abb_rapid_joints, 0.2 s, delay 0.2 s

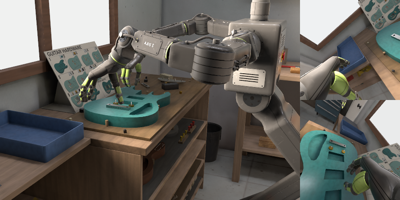R joints 96 28 -107 79 113 -42 -23, 561 -40 115, 0 0 -100, 42 91 0, 28, tips 15 25 124, 24 68 125, 6 69 125, -10 40 66, -22 39 59. L joints 68 93 -62 120 72 -65 38, 419 421 184, 0 0 -100, -99 -11 0, 96, tips 15 12 123, 21 -106 124, 4 -106 125, -13 -107 122, -28 -104 102. Torso joints 368. Base. Camera -145 1294 496, 40 -87 -29, -91 -42 1
T_ROB_R: MoveAbsJ [96.4,27.5,-107.1,78.9,112.9,-42.2,-23.4], vmax, fine, tool0;
T_ROB_R: g_MoveTo 28.4;
T_ROB_R: Set_thumb [14.6,24.9,124.3];
T_ROB_R: Set_index [23.8,68.2,125.2];
T_ROB_R: Set_middle [6.3,68.5,125.4];
T_ROB_R: Set_ring [-10.0,40.2,66.0];
T_ROB_R: Set_little [-21.7,39.2,59.3];
T_ROB_L: MoveAbsJ [68.0,93.2,-61.8,119.8,72.4,-64.5,37.7], vmax, fine, tool0;
T_ROB_L: g_MoveTo 96.0;
T_ROB_L: Set_thumb [15.0,12.0,123.1];
T_ROB_L: Set_index [21.1,-105.7,124.2];
T_ROB_L: Set_middle [4.0,-106.2,125.3];
T_ROB_L: Set_ring [-12.5,-106.9,121.5];
T_ROB_L: Set_little [-28.1,-104.4,102.2];
Set_torso [367.9];
Set_base [0.0,0.0,0.0];

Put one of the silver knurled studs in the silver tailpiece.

T_ROB_R: MoveAbsJ [96.5,27.7,-107.1,79.1,112.8,-42.1,-23.3], vmax, fine, tool0;
T_ROB_R: g_MoveTo 28.8;
T_ROB_R: Set_thumb [14.7,25.0,124.3];
T_ROB_R: Set_index [23.9,68.0,125.2];
T_ROB_R: Set_middle [6.3,69.2,124.6];
T_ROB_R: Set_ring [-10.0,40.2,66.2];
T_ROB_R: Set_little [-21.5,39.2,59.3];
T_ROB_L: MoveAbsJ [68.1,93.4,-61.8,120.0,72.4,-64.5,37.8], vmax, fine, tool0;
Set_base [3.4,17.6,-7.8];
